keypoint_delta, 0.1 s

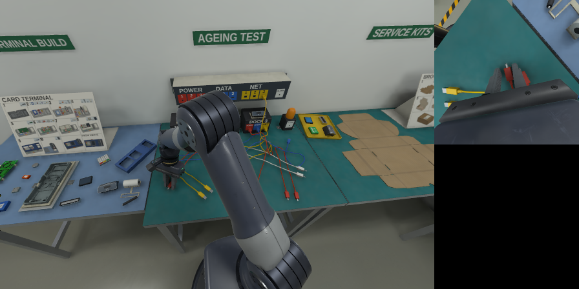R -202 638 355, -12 94 -33, -93 0 36, 26. Base. Head -6 47. Camera 654, 0 73 68, 100 0 0

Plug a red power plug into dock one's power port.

R501503506478501511526501493 B500500500
